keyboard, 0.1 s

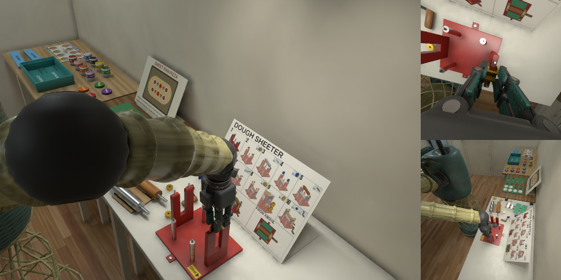R 46 721 637, 5 100 3, 62 0 -79, 23. Base. Camera 913, 2 58 82, 100 -3 0

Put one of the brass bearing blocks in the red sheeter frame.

> f8 s1 x13
